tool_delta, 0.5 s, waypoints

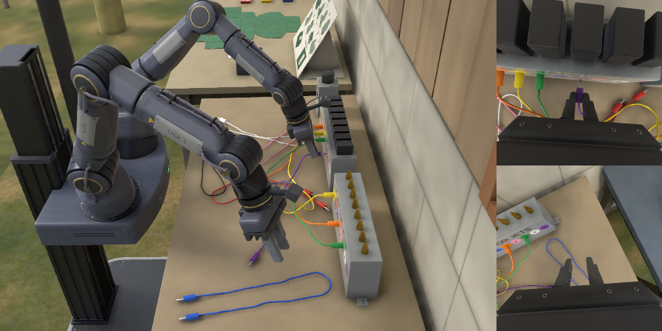R 31 736 719, 32 94 -13, -38 0 -92, 27. L 158 864 1244, 36 93 -1, -3 0 -100, 12. Base. Camera 1741, -3 59 81, 100 4 0

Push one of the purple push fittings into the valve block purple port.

R447452528475500567500 L526499507500504500488 B500500500
